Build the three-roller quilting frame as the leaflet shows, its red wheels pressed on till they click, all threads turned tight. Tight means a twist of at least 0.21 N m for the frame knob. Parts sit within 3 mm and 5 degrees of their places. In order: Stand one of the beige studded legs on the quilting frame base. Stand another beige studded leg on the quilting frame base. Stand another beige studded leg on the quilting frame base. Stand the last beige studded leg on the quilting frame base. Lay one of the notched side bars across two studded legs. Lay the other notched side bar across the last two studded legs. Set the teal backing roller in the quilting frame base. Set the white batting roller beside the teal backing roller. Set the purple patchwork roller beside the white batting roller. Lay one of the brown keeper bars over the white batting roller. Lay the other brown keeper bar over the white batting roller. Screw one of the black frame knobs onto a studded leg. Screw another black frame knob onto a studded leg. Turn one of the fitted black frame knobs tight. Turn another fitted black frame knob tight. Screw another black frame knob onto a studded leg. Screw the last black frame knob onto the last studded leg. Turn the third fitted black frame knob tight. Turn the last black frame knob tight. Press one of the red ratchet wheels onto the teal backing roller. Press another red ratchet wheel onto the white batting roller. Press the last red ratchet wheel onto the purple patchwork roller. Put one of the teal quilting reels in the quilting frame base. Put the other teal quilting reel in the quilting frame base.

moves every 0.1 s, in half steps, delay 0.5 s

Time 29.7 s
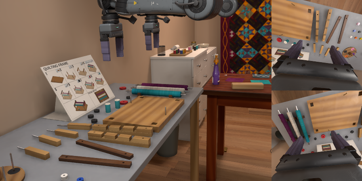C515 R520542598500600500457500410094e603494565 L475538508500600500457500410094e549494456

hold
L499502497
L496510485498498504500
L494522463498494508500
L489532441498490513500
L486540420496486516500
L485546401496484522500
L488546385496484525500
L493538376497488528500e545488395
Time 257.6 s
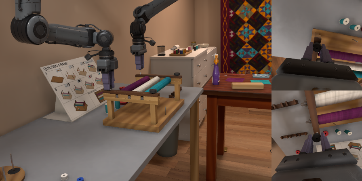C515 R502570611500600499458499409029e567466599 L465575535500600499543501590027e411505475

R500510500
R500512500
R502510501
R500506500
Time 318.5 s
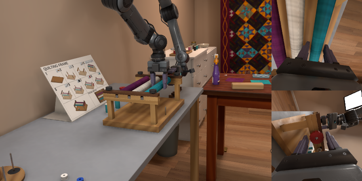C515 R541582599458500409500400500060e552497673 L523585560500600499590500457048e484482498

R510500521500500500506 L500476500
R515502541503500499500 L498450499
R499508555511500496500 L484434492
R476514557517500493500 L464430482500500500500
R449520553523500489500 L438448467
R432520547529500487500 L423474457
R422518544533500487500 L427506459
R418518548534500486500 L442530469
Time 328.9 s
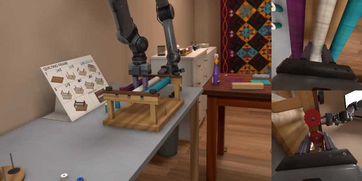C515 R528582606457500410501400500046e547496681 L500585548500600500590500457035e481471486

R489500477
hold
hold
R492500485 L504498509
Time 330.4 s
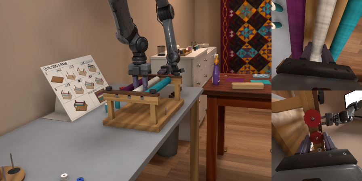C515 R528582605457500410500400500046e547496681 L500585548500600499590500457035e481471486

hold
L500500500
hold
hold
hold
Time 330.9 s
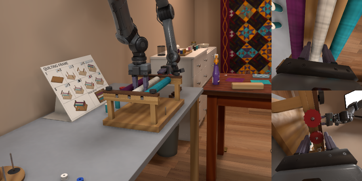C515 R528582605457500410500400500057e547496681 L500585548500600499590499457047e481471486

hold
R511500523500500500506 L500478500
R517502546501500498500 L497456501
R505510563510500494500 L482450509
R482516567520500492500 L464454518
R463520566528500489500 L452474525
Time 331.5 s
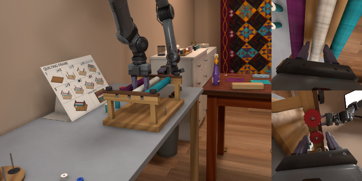C515 R528582605457500410500400500060e547496681 L500585548500600500590500457048e481471486

R450522560531500487500 L449496526
R449524557534500486500e470464570 L456504521
R448524559535500484500 L471502514
R448524559535502484500 L487500507
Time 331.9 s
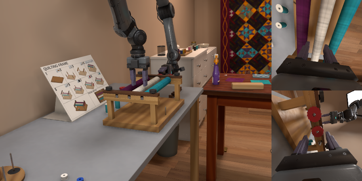C515 R529583615457506410497400495062e548494686 L498576549500600500590500457048e480468484

R448524559534500486500
R448524559532500485500
R447524561534500486500
R449524562534500486500 L500500500
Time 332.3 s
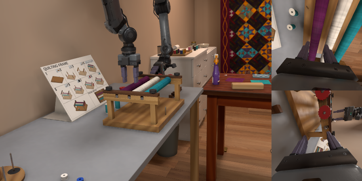C515 R519589629460532414487405471066e544486701 L488574554500600500591500457048e475467489

R449522562534500486500
R447520561534500486500
R449522562534500486500
R449522562534500486500e455488514
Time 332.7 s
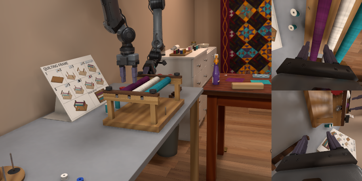C515 R507594643465558426475418448066e537479713 L487574555500600500590500457048e474467490

R449520562535500484500
R450518564533500483500
R450518564532500485500
R450518564534500486500
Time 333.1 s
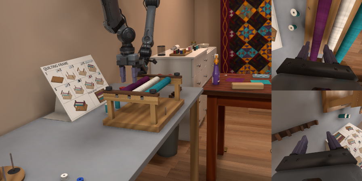C515 R496599657473578444467438429066e530474719 L487574555500600500590500457048e474467490

R452518561534500486500
R453518559532500485500
R456514556529500486500
R466510541523500489500
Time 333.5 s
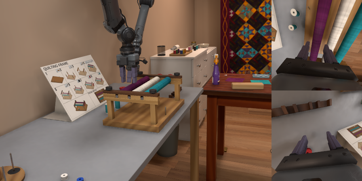C515 R486604671484593466460463416066e521472721 L487574555500600500590500457048e474467490

R478508527517500493500
R491504513
hold
hold
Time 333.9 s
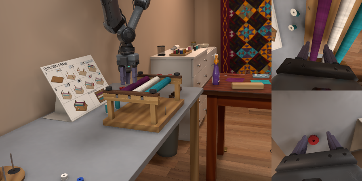C515 R475608685495599490458489410066e513474719 L487574555500600500590500457048e474467490

hold
hold
hold
R501518498 L500516500
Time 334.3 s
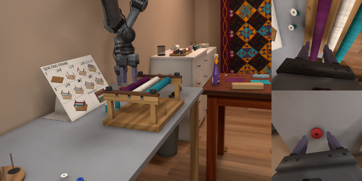C515 R471609691500600500457500409066e508477716 L487574555500600500590500457048e474467490

R499536497 L500532500
R500536496 L501538498
R501526498 L500536500
R499514502 L500530500
L500520500
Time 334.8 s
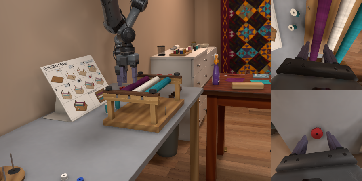C515 R471609691500600500457500410066e508477716 L487574555500600500590500457048e474467490

R500500500 L500510500
hold
hold
hold
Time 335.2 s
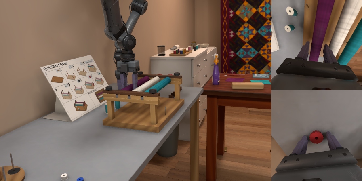C515 R471616690500600500457500410066e507482711 L487583555500600500590500457048e476470492

R500500500501500498460
R500500500501500498460
R498500499500500500460
hold
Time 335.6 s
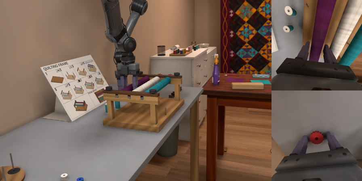C515 R471616690500600500457500410066e507483710 L487585555500600500590500457048e476471493

hold
R500500500500500500460
R500500500500500500490
R500500500500500500490
R500500500500500500490
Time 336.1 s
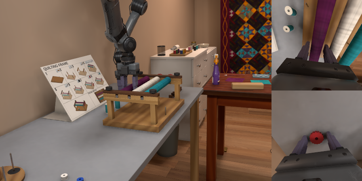C515 R471616690500600500457500409066e507483710 L487585555500600500590500457048e476471492

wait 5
R504478496 L500500500500500500460
R510456489496500503500e507466535 L500500500500500500460
R519458476485500508500 L499500502500500500460e505502498
R528470458471500513500
R537478444466500514500 L503500499500500500464
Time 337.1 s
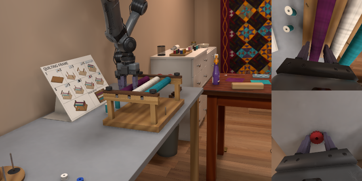C515 R471616690500600500457500409046e507483710 L487585555500600500590500457048e476471492

R537480443466500514500
R538482441465500516500 L500500500
R538482441463500515500
R540480442465500516500
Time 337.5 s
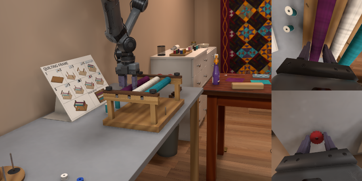C515 R473609687497600495458495410046e509477716 L487585555500600500590500457036e477471492

R540478442465500516500
R542480443465500516500
R539480444466500514500
R540478442466500514500
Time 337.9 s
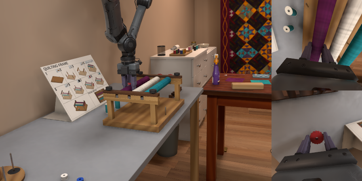C515 R481605674486595471460467414046e517473720 L487585555500600500590500457035e477472492

R541478444465500516500
R543478445465500516500
R541476444466500514500
R541476444466500514500
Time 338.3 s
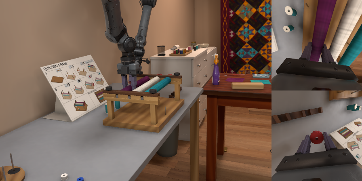C515 R490600661475581447466441427046e525473720 L487585555500600500590500457035e477472492

R541476444466498514500
R540476446466500514500
R539476448466500514500
R542476447466500514500
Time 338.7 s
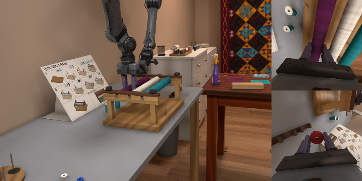C515 R499595649466561428474421445046e533477716 L487585555500600500590500457035e477472492

R540476446465500516500
R537476444468500515500
R525480445471500513500
R511488456483500507500
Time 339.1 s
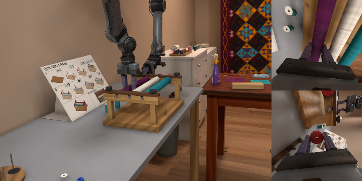C515 R507590636460536416485407467046e539483707 L487585555500600500590500457035e477472492

R498494468
R495498484
R497500492
R500500496
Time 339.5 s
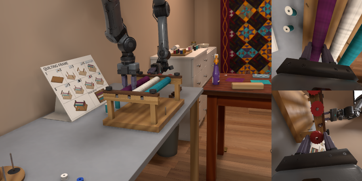C515 R516584624458508410497400492046e543492694 L487585555500600500590500457035e477472492

R499500497
hold
hold
hold
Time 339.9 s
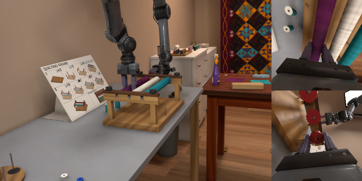C515 R517582617457500410500400500046e542495688 L487585555500600500590500457035e477472492

hold
R499498497
R498498495
R497500492
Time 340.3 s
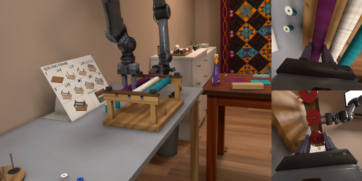C515 R516582616457500410500400499046e542495688 L487585555500600500590500457035e477472492

R496500491
R496500491
R496500491
R494500486
R495500488 L502500501
R496500491 L503500504
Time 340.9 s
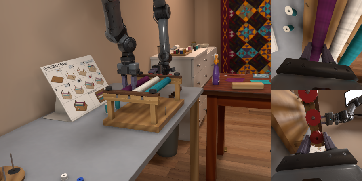C515 R516582615457500410500400499046e542495688 L487585555500600500590500457035e477472492

R496500491 L504500506
R494500486 L504500509
R491500482 L505500512
R491500478 L506500514
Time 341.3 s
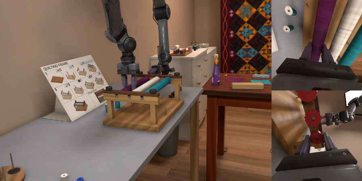C515 R515582613457500410500400500046e542495687 L487585555500600500591500457035e477472492

R489500477
hold
L508500515
hold
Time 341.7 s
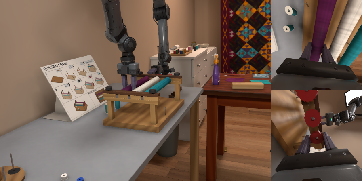C515 R515582612457501409500400499046e542495687 L487585555499600499591500458035e477472492

hold
R492500485 L506500510
R496500491 L503500504
R497500496 L500500500
R498500499 L499500497
R501500503 L498500495
hold
R502502505 L498500495
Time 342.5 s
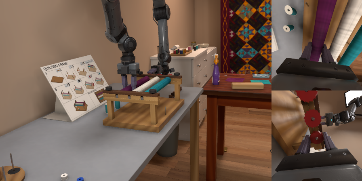C515 R515582612458500409500400500046e542495687 L487585555499600499591500458035e477472493

hold
hold
R501500503500500500514 L499500497501500498513
R500500500 L501500498
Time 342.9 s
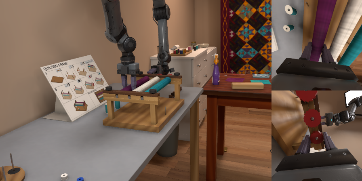C515 R514582611458500409500400500046e542495687 L487585554499600499591500458035e477472492

L500500500
hold
hold
L500500500
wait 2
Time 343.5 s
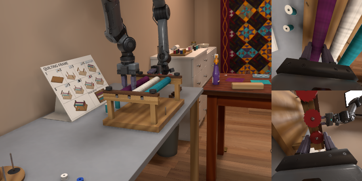C515 R514582611458500409500400500046e541495687 L487585554500600499591500458035e477471492

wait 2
R508500520 L500474500500500500503
R514500543 L497450501
R498494562 L487446507502492501500
R471484568 L477452515503482499500
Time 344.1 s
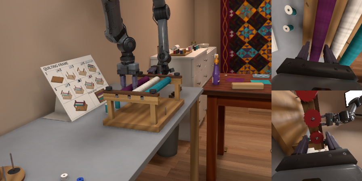C515 R514582611458500409500400500060e542495687 L487585554500600500591500458048e477471492

R446476567 L454472529504474500500
R430474564 L438494539504468500500
R426474559 L443510534505466498500
R424472558 L454524529507464499500
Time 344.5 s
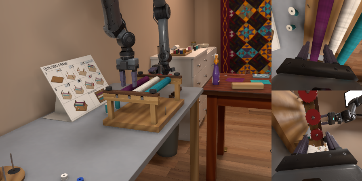C515 R516582618458500409500400500060e542495688 L486577555500600500591500458048e476469490

R427472557 L458540526506464501500
R426472559 L457554528506464501500
R426472559 L454568529508464502500
R427474557 L455580527506466501500
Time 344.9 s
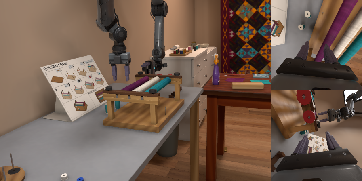C515 R504577632458500409500400499060e539489699 L476573562500600504598501479051e474467491

R427474557 L459578524506470501500
R424472558 L465566521506474501500
R427472557 L476548513504480502500
R427472557 L486532511504484502500
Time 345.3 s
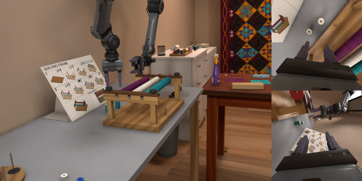C515 R488571646458500409500400499060e534484708 L466583568499600508600501507051e475473497

R427474557 L493516505
R428474556
R437476549 L499500497
R449482539
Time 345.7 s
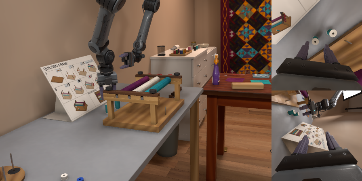C515 R471565659458500409500400500060e528480713 L458599573497599512596500529051e478481507

R464488527
R478492518
R489496508
R496498503
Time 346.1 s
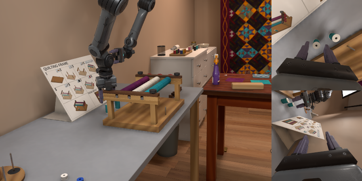C515 R456559672458500409500400499060e520478716 L457602574495599513594500534051e479483511

R500500500
hold
hold
hold
